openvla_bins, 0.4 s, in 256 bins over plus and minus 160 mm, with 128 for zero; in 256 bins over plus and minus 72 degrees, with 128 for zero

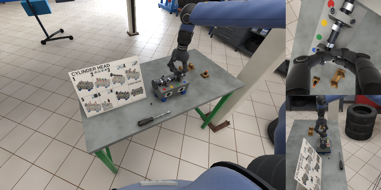R 232 -158 883, 1 65 76, -72 -52 46, 0, tips 0 -10 158, 15 2 157, -15 15 161. Base. Head -12 49. Camera 1540, 0 -65 -76

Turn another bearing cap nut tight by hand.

125 125 130 129 176 183 0 128 122 132 128 130 129 128 135 132 128 128 128 128 128
